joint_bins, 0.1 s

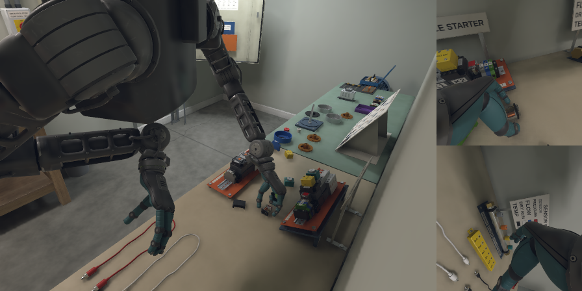R joints -60 12 -50 132 -85 -105 52, 34 -193 213, -34 -61 -72, 89 -45 -4, 96, tips 15 -12 123, 21 106 124, 4 106 125, -13 107 122. L joints 5 53 -61 98 58 -11 9, 312 162 16, -19 -39 -90, -89 45 -1, 31, tips 15 -15 125, 15 -78 125, 6 -44 74, -10 -40 66. Torso joints 599. Base. Camera 284 -536 687, -19 84 -51, 97 24 2

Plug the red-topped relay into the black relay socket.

128 128 128 128 128 128 128 255 128 128 128 128 128 128 128 128 128 128 128 128 128 128 128 128 128 128 128 69 128 124 128 128 132 128 128 128 128 128 128 128 128 128 128 128
